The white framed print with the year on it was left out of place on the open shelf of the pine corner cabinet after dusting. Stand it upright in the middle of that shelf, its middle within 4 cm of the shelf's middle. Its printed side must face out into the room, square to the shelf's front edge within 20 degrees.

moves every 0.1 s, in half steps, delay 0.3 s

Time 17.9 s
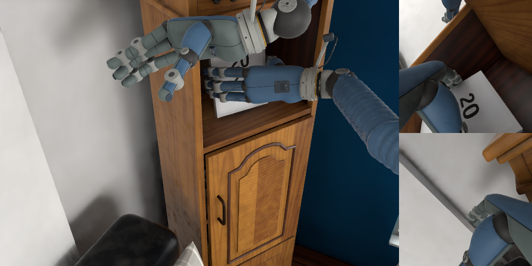C536 R468590423430536439437507577154t526483696i537667699m507668700r478668694e595513510 L523636518452519586587502548153t526530689i537321693m507325696r478324690e602619372

hold
hold
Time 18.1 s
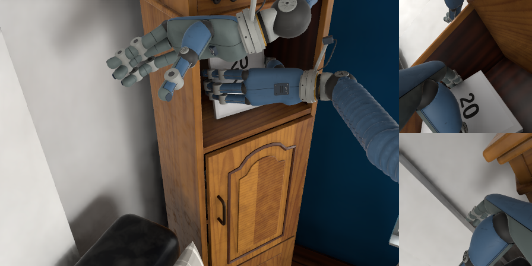C536 R468590423430536439437507577154t526483696i537667699m507668700r478668694e595513510 L523636518452518586587502549153t527530689i537321693m507325696r478324690e602620371

L504498501t497489503i499518506m500508502
Lt499495502i499508503m500503501r500501500
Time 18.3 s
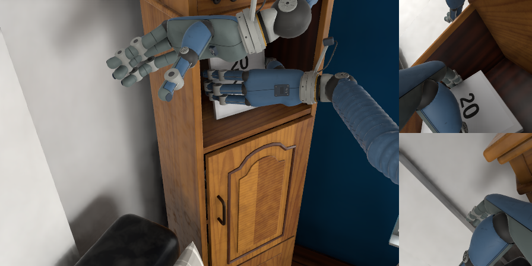C536 R468590422430536439437507577154t526483696i537667699m507668700r478668694e595513510 L523636518452518586587502549153t527530689i537321693m507325696r478324690e603621372

Lt500501500i500499500m500500499r500499500
Lt497502499i500499499m500498499r500498499
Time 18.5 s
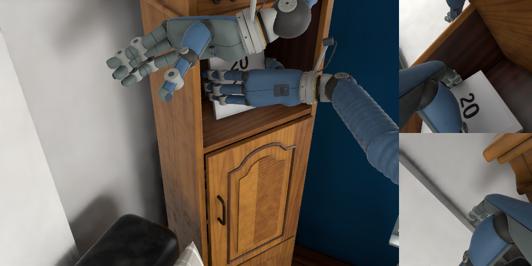C536 R468590423430536439437507577154t526483696i537667699m507668700r478668694e595513510 L523636518452517586587502549153t527531689i537320693m507324696r478324690e603621372

Lt498503498i500499499m500498498r500497498
Lt503504497i500496497m500497497r500496497
L504496499t502508494i500490491m500490491r500492493
Lt502507496i500487490m500489491r500493493
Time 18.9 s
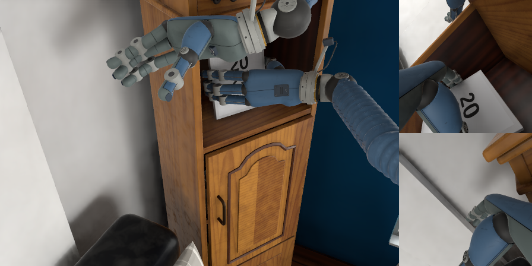C536 R468590423430536439437507577154t526483696i537667699m507668700r478668694e595513510 L523636518452518586587502549153t526533688i538318692m507322695r478322689e603621372

Lt497503497i500495494r500491493
Li499501499
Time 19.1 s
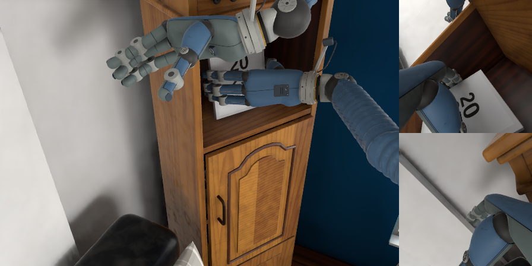C536 R468590423430536439437507577154t526483696i537667699m507668700r478668694e595513510 L523637518452518586587502549153t529535686i538316690m507320692r478320687e603621372

hold
L510494485t500501500i500502501
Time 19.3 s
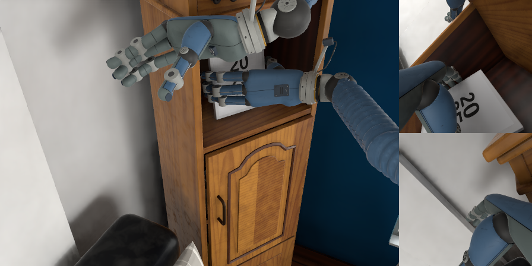C536 R468590423430536439437507577154t526483696i537667699m507668700r478668694e595513510 L523637518452518586587502549153t529541683i538307682m507312685r478314682e603621372

L521490467
L536486439t501500500
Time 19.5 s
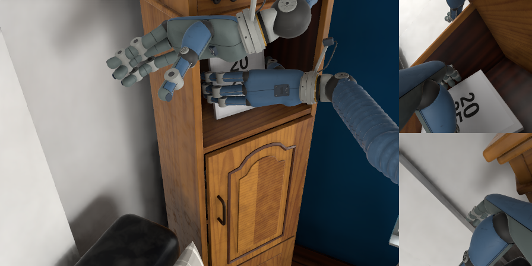C536 R468590423430536439437507577154t526483696i537667699m507668700r478668694e595513510 L523637518452518586587502549153t526539683i537309683m507310684r478310679e603621372

L548482412
L561484394e490502393
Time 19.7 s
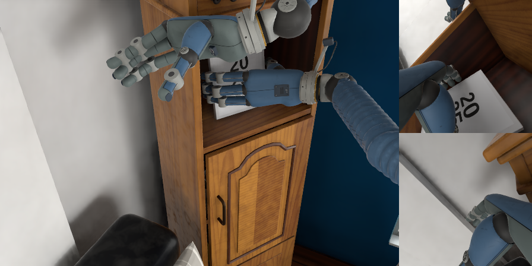C536 R468590423430536439437507577154t526483696i537667699m507668700r478668694e595513510 L523636517452518586587502549153t526540683i537310683m507310684r478310679e602621370

L566486383e494504382
L571490379e500510379
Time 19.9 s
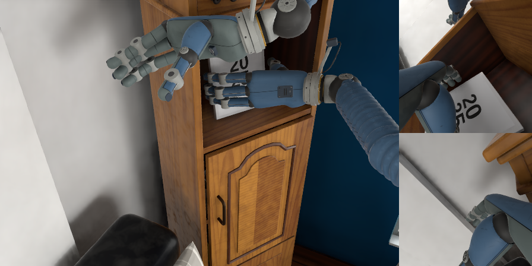C536 R468590423430536439436507577154t526483696i537667699m507668700r478668694e595513510 L526636512452518586587502549153t527540683i537311683m507310684r478310679e601620364

L571492377
L566494385
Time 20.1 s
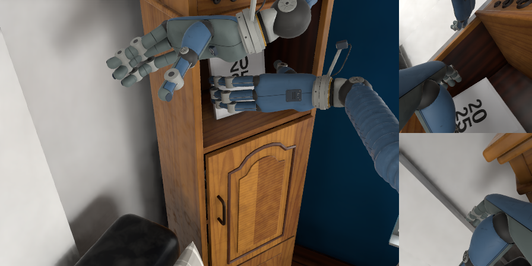C536 R468590423430536439436507577154t526483696i537667699m507668700r478668694e595513510 L531634503451518585587502549153t527540683i537311683m507310684r478309679e600620354

L560494398
L541496427
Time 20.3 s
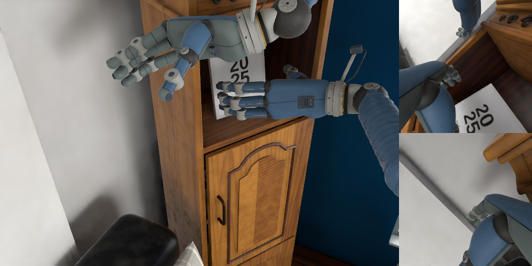C536 R468590423430536439437507577154t526483696i537667699m507668700r478668694e595513510 L537634493451518585587502549153t527540683i537311683m507310684r478309679e600621344

L524496459
L510498485
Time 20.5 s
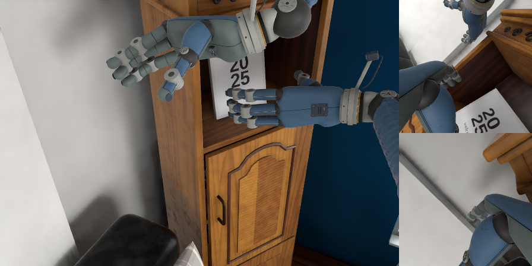C536 R468590423430536439437507577154t526483696i537667699m507668700r478668694e595513510 L542634483451518585587502549153t527540683i537311683m507310684r478309679e601620335

hold
hold
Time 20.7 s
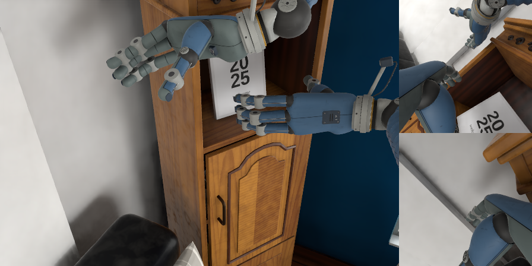C536 R468590422430536439436507577154t526483696i537667699m507668700r478668694e595513511 L546633477452518586587502549153t527540683i537311683m507310684r478309679e602620331

hold
hold
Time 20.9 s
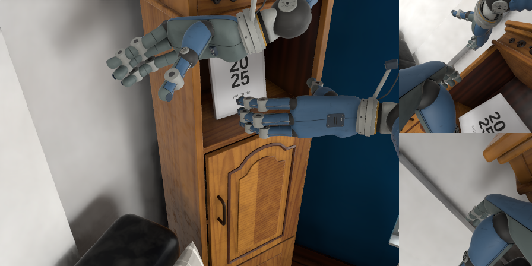C536 R468590423430536439437507577154t526483696i537667699m507668700r478668694e595513511 L546633476452518586587502549153t527540683i537311683m507310684r478309679e602620330

hold
L503496496
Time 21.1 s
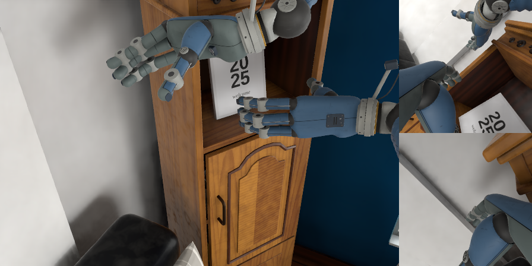C536 R468590423430536439437507577154t526483696i537667699m507668700r478668694e595513511 L546634476452518586587502549153t527540683i537311683m507310684r478309679e602620330

hold
hold
